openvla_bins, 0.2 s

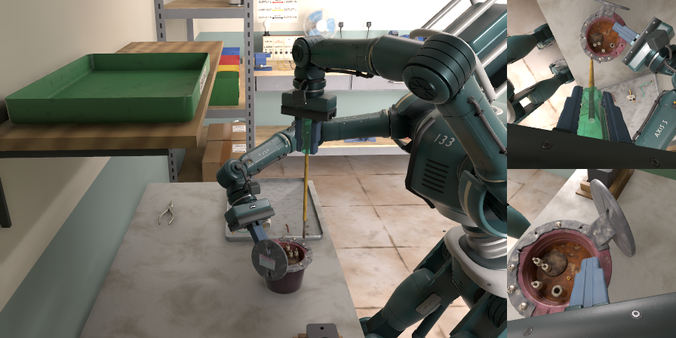R 30 193 1082, 40 87 -28, -77 16 -61, 0. L 120 -49 1027, 1 92 40, -84 -21 51, 23. Base. Camera 703, -1 -92 -39

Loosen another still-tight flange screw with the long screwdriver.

128 128 128 128 128 128 0 128 128 128 128 128 128 1 128 128 128
